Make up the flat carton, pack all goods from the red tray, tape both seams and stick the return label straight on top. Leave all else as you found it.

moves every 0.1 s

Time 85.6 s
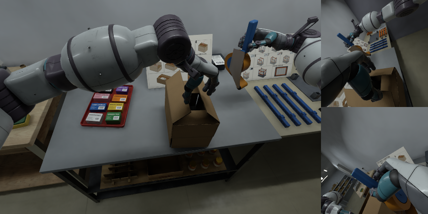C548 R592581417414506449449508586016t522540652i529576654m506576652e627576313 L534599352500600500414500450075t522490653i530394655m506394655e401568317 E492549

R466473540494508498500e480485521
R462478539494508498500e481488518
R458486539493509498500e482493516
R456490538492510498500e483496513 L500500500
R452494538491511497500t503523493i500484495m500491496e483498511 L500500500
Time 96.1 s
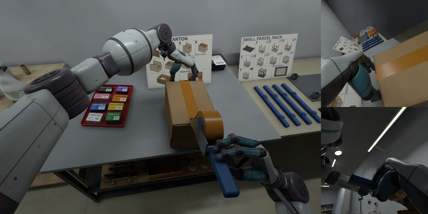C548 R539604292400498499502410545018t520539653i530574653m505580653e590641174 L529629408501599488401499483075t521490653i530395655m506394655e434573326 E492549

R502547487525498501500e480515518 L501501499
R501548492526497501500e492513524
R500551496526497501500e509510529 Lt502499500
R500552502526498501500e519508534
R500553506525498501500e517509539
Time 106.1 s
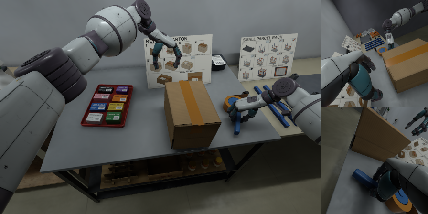C548 R600666375500600500404500529016t522538653i530576654m505574651e650601263 L508612419502598479401499483074t521489653i530395654m506394655e435561329 E492549

hold
R500501500t499517495i500492498m501491496
Rt499506499i500497500m500497499
Rt500500499i500501500m500501500
Rt500500499
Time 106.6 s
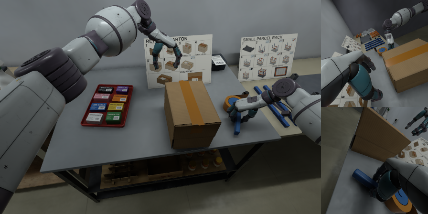C548 R600666375500600501404500529019t522537653i530576654m505574651e650601262 L508612419502598479401499483074t521489653i530395654m506394655e435561329 E492549

Ri500501500m500501500
Rt499500500i500501500m500501500
Rt500498500i500503500m500503500
Rt500493500i500508500m500509501
Rt500490500i500511500m500513502
Rt500489500i500512500m500515502
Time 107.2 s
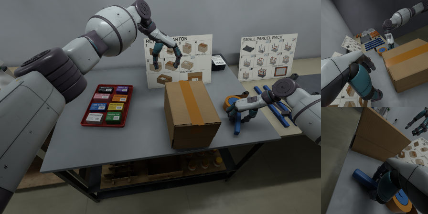C548 R600666375500600501404500529035t522530653i530585654m505584652e650601262 L508612419502598479401499483074t521489653i530395654m506394655e435561329 E492549

Rt500490500i500511500m500513502
Rm501507501
hold
hold
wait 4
R500498500
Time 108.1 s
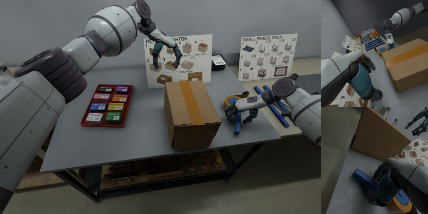C548 R600666375500600501404500529056t521520653i530596654m506596654e650601262 L508612419502598479401499483074t521489653i530395654m506394655e435560329 E492549

R500488500
R500476500
R500469500
R500469499
R499470499
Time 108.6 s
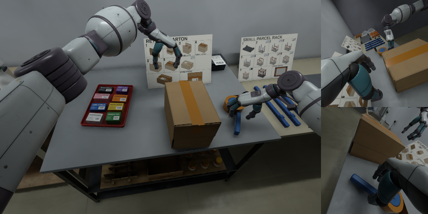C548 R600655375500600501404500529056t521520653i530596654m506596654e653597262 L508612419502598479401499483074t521489653i530395654m506394655e435560329 E492549

R500472500
R500481501
hold
hold
hold
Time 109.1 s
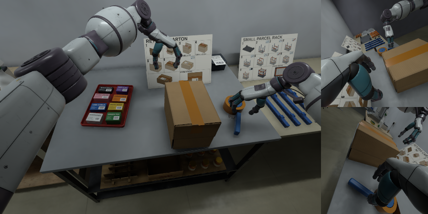C548 R600647375500600501404500529056t521520653i530596654m506596654e654594263 L508612419502598479401499483074t521489653i530395654m506394655e435561329 E492549

R493497500498508506500t500498500i500502500m500502500 L495488486497492497500t500499500i500502500m500502500
R485494500497515512500t500495500i500506500m500505500 L490475471493484493500t500495500i500505500m500505500
R479492499497520516500t500492500i500509500m500508500 L483472460490479491500i500505500m500505500
R475490499497523518500t500490500i500510500m500510500e502510477 L482480453488477488500t500496500m500504500e423523469
R476492499496526520500t500489500i500510500m500511500e502511473 L482492449487475487500t500495500i500504500e422527461
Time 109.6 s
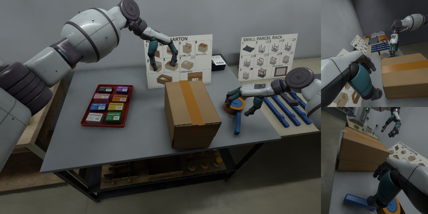C548 R592644375480598498417484553073t521512653i530605654m506604654e655597257 L504603405519594471409505458065t521485653i530400654m506399655e407568320 E492549

R476492500496527521500t500491500i500508500m500509500 L483500448486474487500t500501500i500501500e425529454
R475492499496527521500i500505500 L484502447486474486500t500501500e432527450
R475492499497526521500 L483505447486475486500t500501500e438523447
R475492498497525520500 L483511450487476487500
R478494498497522518500 L485524455488478489500
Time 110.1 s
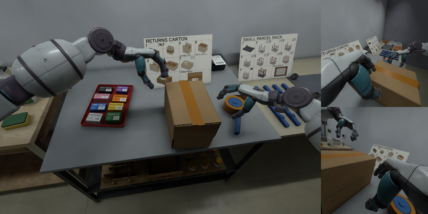C548 R578639375448585508459467585090t521503653i530613654m506613654e654604242 L497604379552579467438508422063t521484653i530401654m506400655e373579295 E492549

R481495498497519515500 L488537461489481490500
R484496499498516512500 L491551468491485492500e475523458
R486497499499514511500 L492562473493488493500e484525463
R487497499499512510500 L493569476494489494500e490528465
R490498499499509507500e492513490 L494561480495491496500e495526471
